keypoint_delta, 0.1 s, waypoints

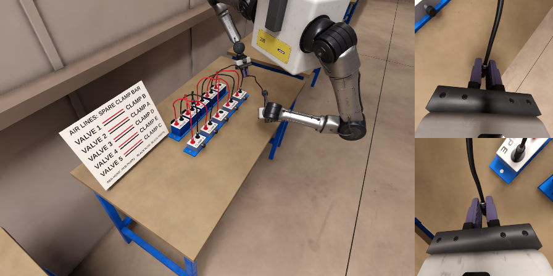R 255 784 1342, 29 86 -42, -94 18 -30, 12. L 318 793 959, 6 69 72, 100 -7 -2, 12. Base. Camera 885, 1 71 70, 100 -1 0

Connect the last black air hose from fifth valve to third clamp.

R474504498508494500532491503 L507506505475488514499487511 B500500500
